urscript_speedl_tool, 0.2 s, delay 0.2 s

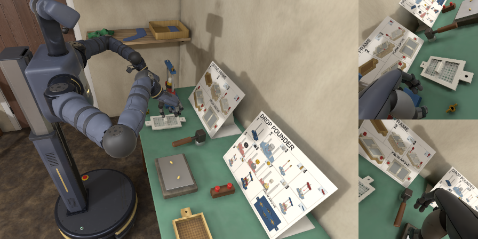R -29 605 818, 0 100 0, 96 0 27, 41, tips 15 19 125, 24 74 125, 6 75 126, -10 41 66, -21 39 59. L -145 698 1157, 0 100 1, -94 0 35, 33, tips 14 -23 125, 24 -71 125, 6 -71 125, -10 -40 67, -21 -39 60. Base. Camera 837, 1 61 79, 100 -2 0

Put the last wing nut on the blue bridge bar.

speedl(in_tool([0.000, 0.000, 0.000, 0.00, 0.00, 0.00]), a=5) # right
rq_move(148) # right
set_thumb([0.000, 0.000, 0.000]) # right
set_index([0.000, 0.000, 0.000]) # right
set_middle([0.000, 0.000, 0.000]) # right
set_ring([0.000, 0.000, 0.000]) # right
set_little([0.000, 0.000, 0.000]) # right
speedl(in_tool([0.050, 0.044, 0.129, 0.00, 0.01, -0.13]), a=5) # left
rq_move(169) # left
set_thumb([0.000, 0.000, 0.000]) # left
set_index([0.000, 0.000, 0.000]) # left
set_middle([0.000, 0.000, 0.000]) # left
set_ring([0.000, 0.000, 0.000]) # left
set_little([0.000, 0.000, 0.000]) # left
set_base([0.000, 0.000, 0.00])
